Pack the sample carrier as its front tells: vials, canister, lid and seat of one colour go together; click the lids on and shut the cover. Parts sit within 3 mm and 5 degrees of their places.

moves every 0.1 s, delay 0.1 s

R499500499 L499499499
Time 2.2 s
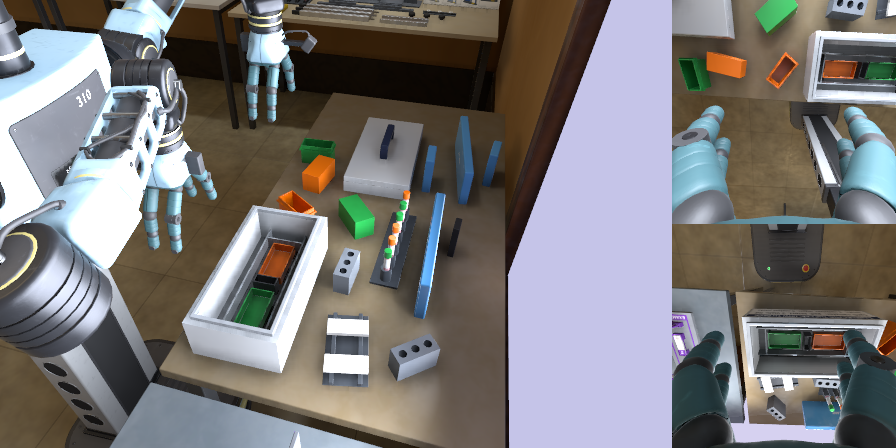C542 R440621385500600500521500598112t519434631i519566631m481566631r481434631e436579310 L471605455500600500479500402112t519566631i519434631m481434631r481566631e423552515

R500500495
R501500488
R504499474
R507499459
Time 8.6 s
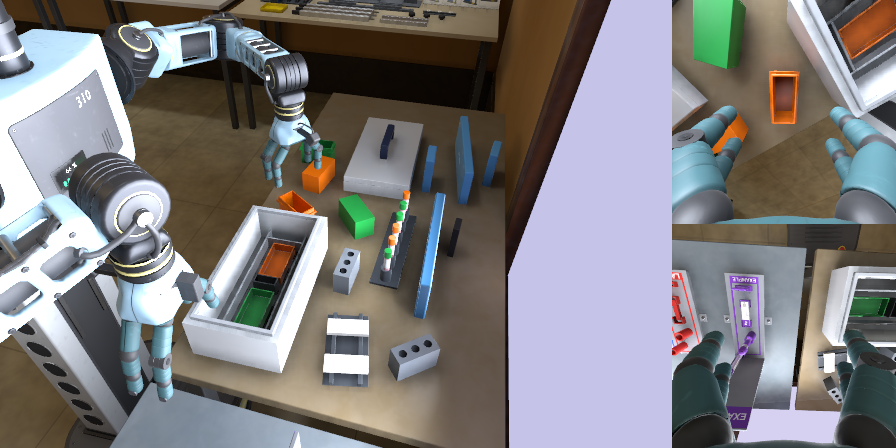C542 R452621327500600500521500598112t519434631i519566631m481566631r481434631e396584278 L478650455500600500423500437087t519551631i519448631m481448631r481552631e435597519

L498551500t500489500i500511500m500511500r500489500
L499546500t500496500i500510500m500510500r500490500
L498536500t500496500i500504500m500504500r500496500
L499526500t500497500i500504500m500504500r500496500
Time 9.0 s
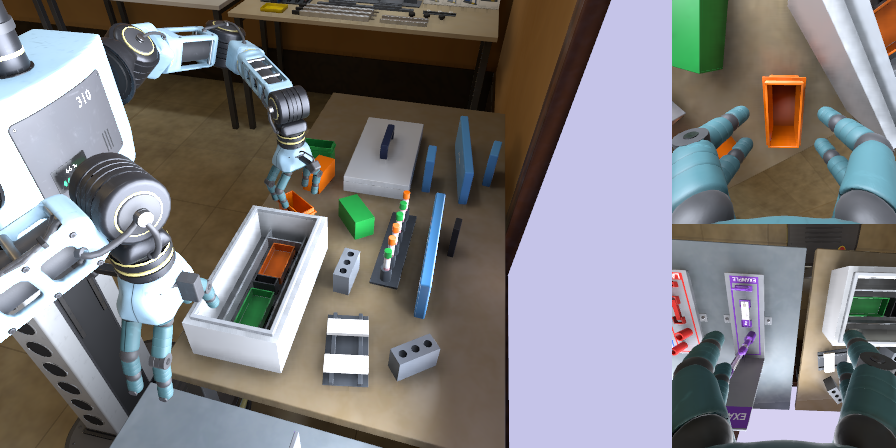C542 R453621327500600500521500598112t519434631i519566631m481566631r481434631e396584278 L478666456500600500423500437064t519540631i519460631m481460631r481540631e435602518

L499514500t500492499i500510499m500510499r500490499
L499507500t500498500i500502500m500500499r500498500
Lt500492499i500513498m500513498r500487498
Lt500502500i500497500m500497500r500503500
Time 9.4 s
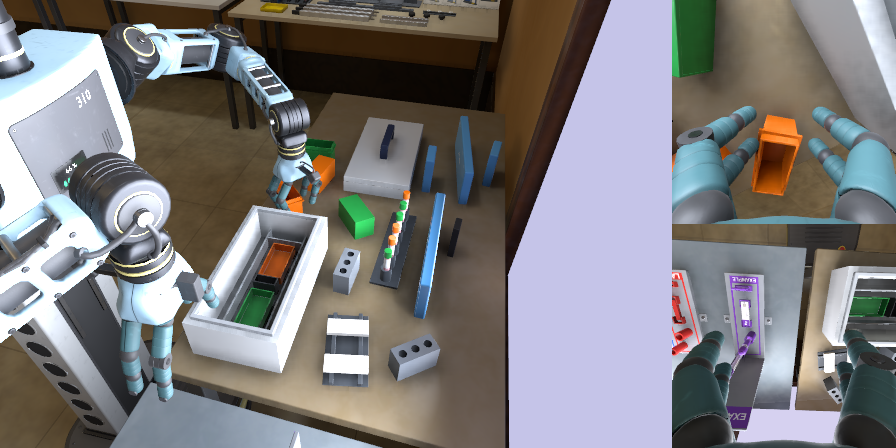C542 R452621327500600500521500598112t519434631i519566631m481566631r481434631e396584278 L478671455500600500423500437054t519535631i519465631m481465631r481535631e435604517

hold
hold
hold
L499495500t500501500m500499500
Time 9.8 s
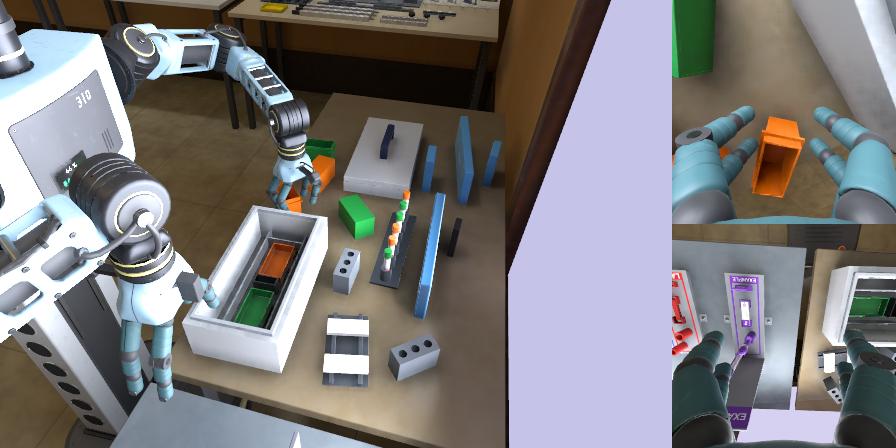C542 R452621327500600500521500598112t519434631i519566631m481566631r481434631e396584278 L478671455500600500423500437057t519536631i519464631m481463631r481536631e435604517

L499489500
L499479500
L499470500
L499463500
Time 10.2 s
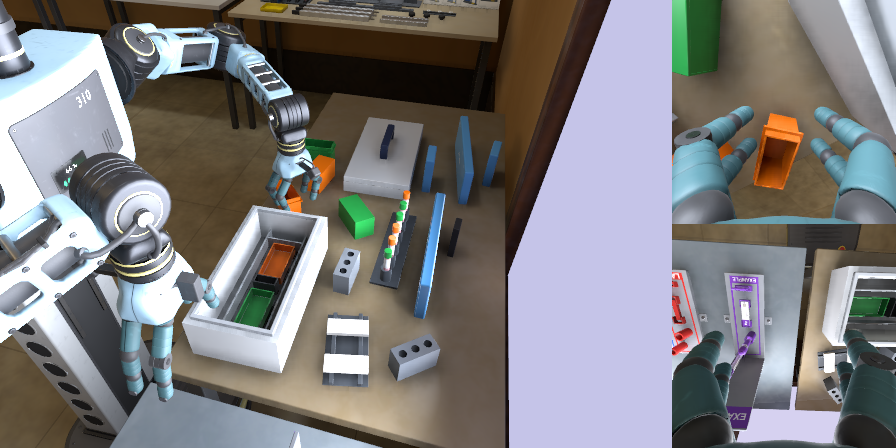C542 R453621327500600500521500598112t519434631i519566631m481566631r481434631e396584278 L478667455500600500423500437058t519537631i519463631m481463631r481537631e434603518

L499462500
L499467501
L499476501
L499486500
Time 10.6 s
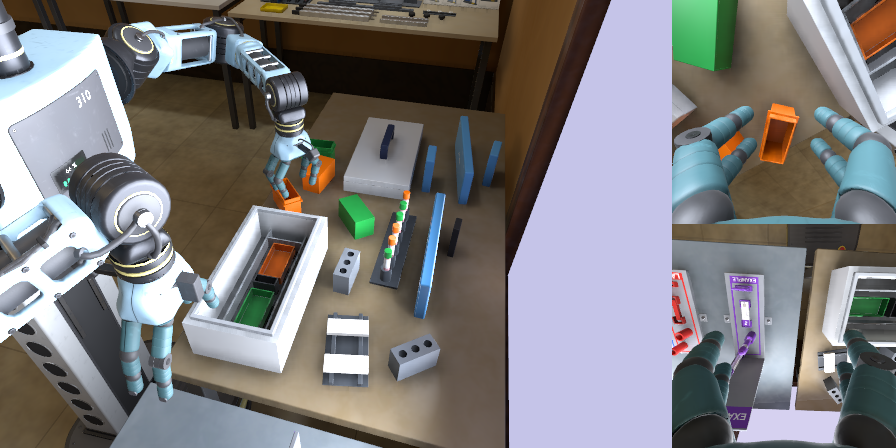C542 R452621327500600500521500598112t519434631i519566631m481566631r481434631e396584278 L478656455500600500423500437058t519537631i519463631m481463631r481537631e434599519

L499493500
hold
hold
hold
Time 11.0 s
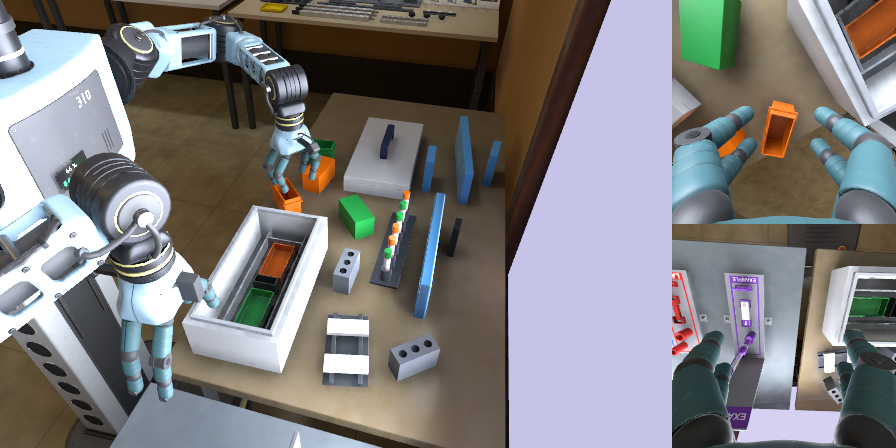C542 R453621327500600500521500598112t519434631i519566631m481566631r481434631e396584278 L478653456500600500423500437058t519537631i519463631m481463631r481537631e435599519

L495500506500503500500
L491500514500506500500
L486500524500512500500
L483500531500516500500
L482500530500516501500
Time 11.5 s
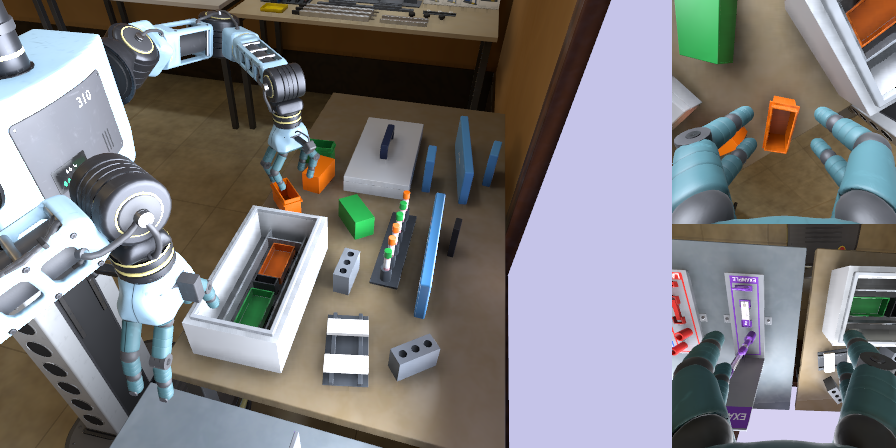C542 R453621327500600500521500598112t519434631i519566631m481566631r481434631e396584278 L476653459500600500419500441058t519537631i519463631m481463631r481537631e431595521

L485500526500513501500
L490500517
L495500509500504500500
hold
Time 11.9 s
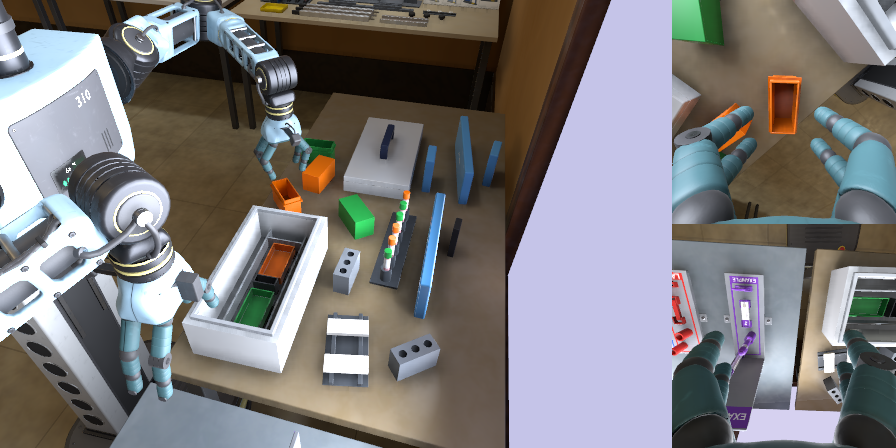C542 R452621327500600500521500598112t519434631i519566631m481566631r481434631e396584278 L471653468500600500411500454058t519537631i519463631m481463631r481537631e422587525

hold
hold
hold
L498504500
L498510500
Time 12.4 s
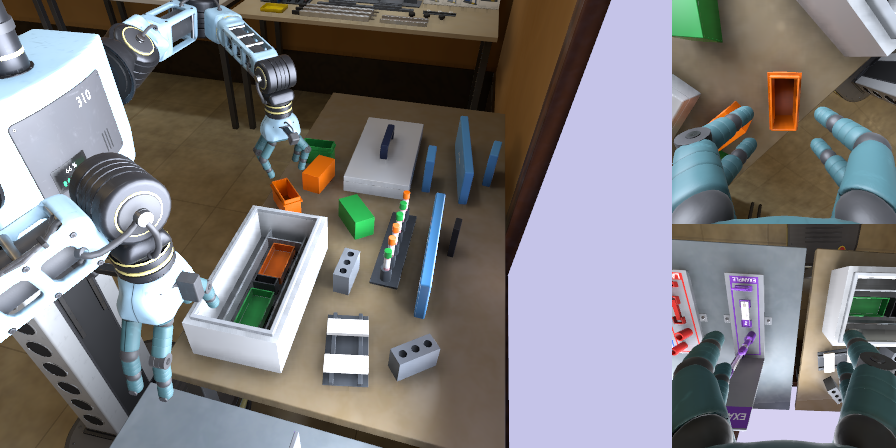C542 R453621327500600500521500598112t519434631i519566631m481566631r481434631e396584278 L471654469500600500410500455058t519537631i519463631m481463631r481537631e421586525

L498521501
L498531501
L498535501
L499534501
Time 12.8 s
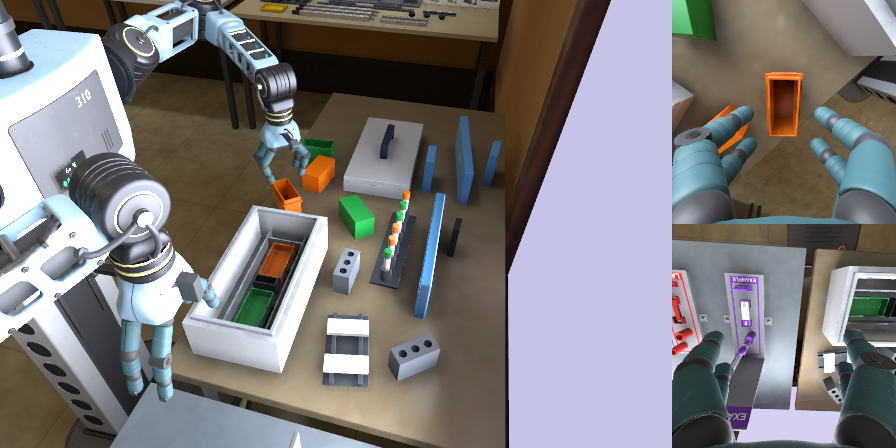C542 R452621327500600500521500598112t519434631i519566631m481566631r481434631e396584278 L471659469500600500411500455058t519537631i519463631m481463631r481537631e422587525

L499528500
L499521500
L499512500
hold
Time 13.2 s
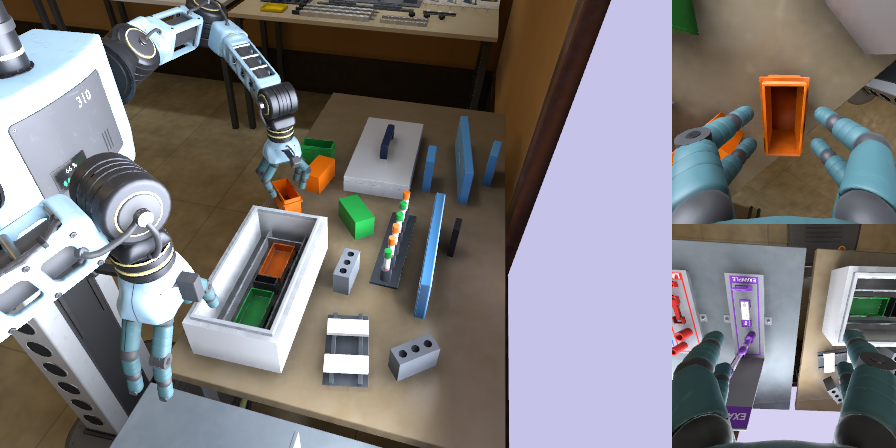C542 R453621327500600500521500598112t519434631i519566631m481566631r481434631e396584278 L471669469499600500411500455058t519537631i519463631m481463631r481537631e424591525

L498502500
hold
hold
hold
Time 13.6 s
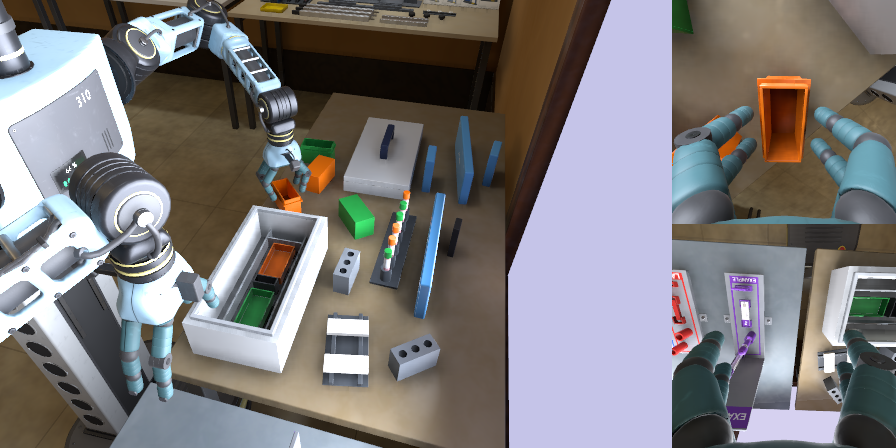C542 R452621327500600500521500598112t519434631i519566631m481566631r481434631e396584278 L470671469500600500410500455058t519537631i519463631m481463631r481537631e424591524

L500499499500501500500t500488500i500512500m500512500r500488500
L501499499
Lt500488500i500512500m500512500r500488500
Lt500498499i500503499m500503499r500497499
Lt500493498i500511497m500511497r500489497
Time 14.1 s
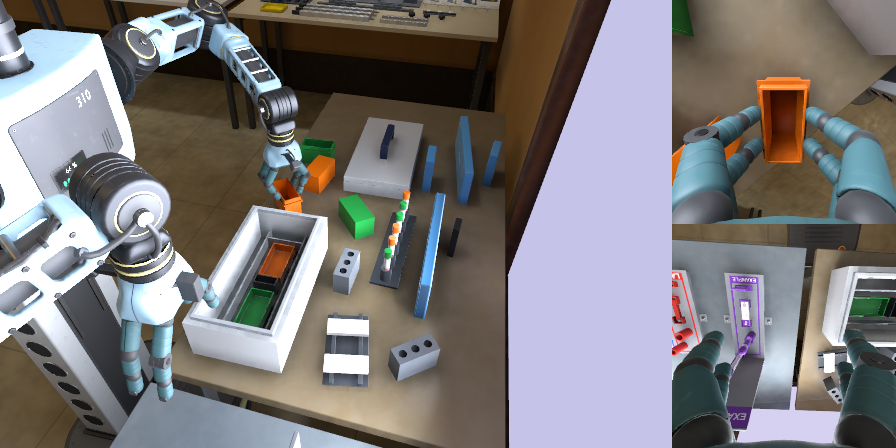C542 R453621327500600500521500598112t519434631i519566631m481566631r481434631e396584278 L471671469500600500410500456039t519527631i519472631m481472631r481528631e424592524

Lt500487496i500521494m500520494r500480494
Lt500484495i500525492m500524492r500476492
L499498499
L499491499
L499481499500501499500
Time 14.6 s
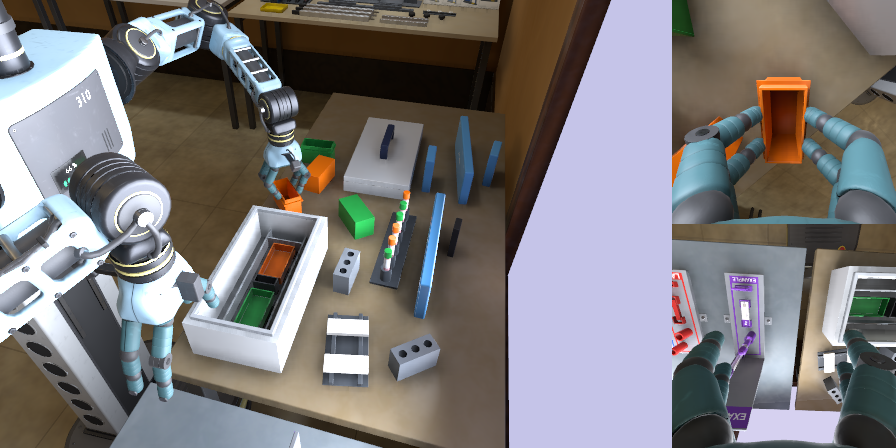C542 R453621327500600500521500598112t519434631i519566631m481566631r481434631e396584278 L471670468500600500410500456036t519526630i519473631m481473631r481526631e424592524

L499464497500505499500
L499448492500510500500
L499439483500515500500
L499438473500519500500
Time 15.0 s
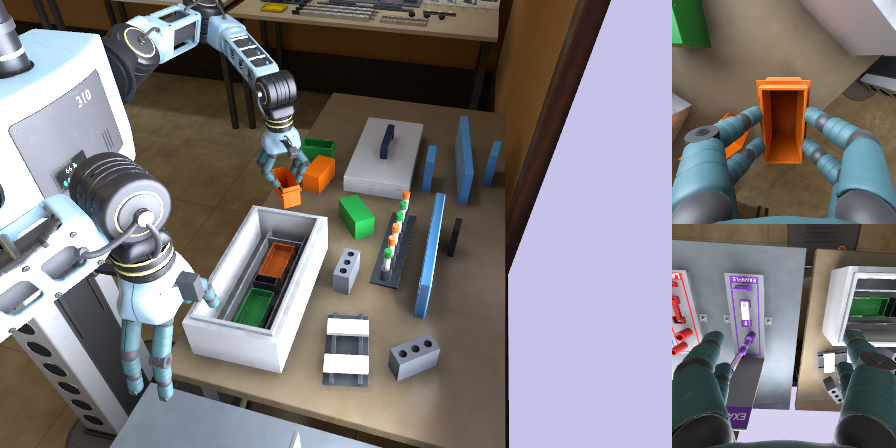C542 R452621327500600500521500598112t519434631i519566631m481566631r481434631e396584278 L471659467500600500408500462036t519526630i519473631m481473631r481526631e423589525

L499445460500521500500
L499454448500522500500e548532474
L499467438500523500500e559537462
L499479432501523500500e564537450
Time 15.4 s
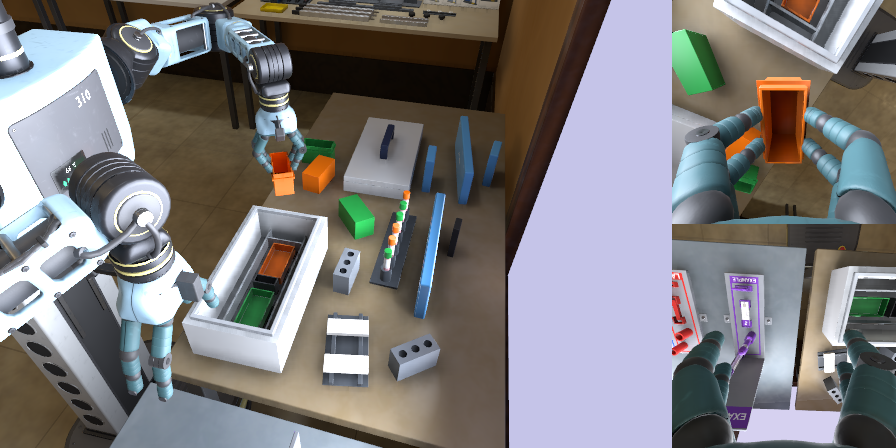C542 R452621327500600500521500598112t519434631i519566631m481566631r481434631e396584278 L471642454500600500401500483036t519525630i519473631m481473631r481526631e431593522

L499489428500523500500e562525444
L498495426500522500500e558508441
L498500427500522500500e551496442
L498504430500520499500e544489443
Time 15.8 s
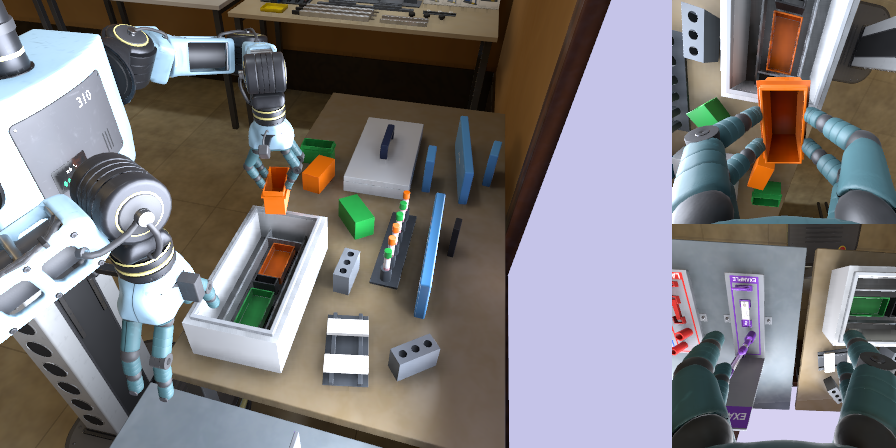C542 R453621327500600500521500598112t519434631i519566631m481566631r481434631e396584278 L471638431500600500400500508036t519525630i519473631m481473631r481526631e450602505

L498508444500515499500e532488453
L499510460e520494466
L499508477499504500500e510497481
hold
